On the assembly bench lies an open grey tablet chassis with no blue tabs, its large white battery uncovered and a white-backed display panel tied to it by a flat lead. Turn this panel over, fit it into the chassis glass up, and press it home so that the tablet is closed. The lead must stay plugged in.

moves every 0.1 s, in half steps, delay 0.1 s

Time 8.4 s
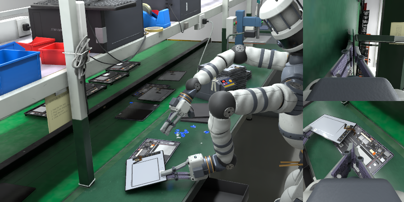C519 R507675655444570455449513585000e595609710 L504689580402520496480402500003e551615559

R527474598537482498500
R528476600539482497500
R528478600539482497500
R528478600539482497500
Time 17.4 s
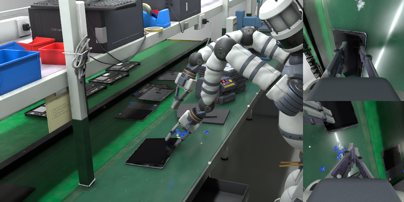C519 R519665697455588487428472564000e607593724 L516691660441577523573563473032e566585624

L515486495
L511466495e516470488
Re500504504 L492462488500500500490e511468481
L464474475
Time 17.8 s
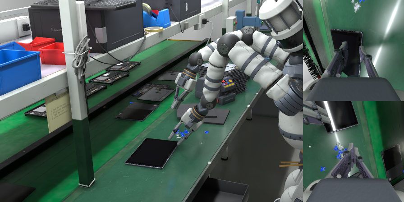C519 R519665697455588487428473564000e607593724 L519688659442579522574562473032e568581623

L438500463499500498480
L424506459
L423512460500500500468
L425516461
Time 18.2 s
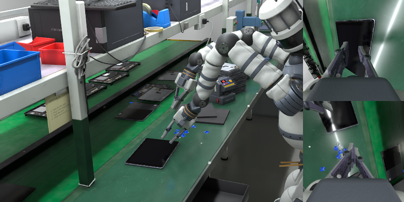C519 R519665697455588487428472564000e607594724 L509685653443579522574561473019e565580618

L433520468
L448526481
L469524495
L485514501
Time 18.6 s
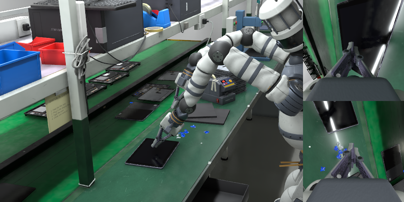C519 R519665697455588487428472564000e607594724 L496689647443579522574561473000e558587613

L494506501
hold
hold
hold
